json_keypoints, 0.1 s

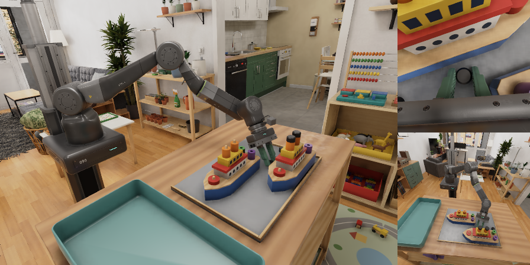R 732 408 806, 52 -13 -84, -26 -97 0, 27. Base. Camera 1042 -306 1271, -63 66 -41, 74 67 -6
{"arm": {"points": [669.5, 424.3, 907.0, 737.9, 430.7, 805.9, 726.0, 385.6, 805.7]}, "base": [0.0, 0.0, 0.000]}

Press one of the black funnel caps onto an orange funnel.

{"arm": {"points": [669.5, 425.1, 907.1, 734.4, 418.6, 805.9, 729.3, 399.3, 805.8]}, "base": [-0.1, 0.1, 0.000]}
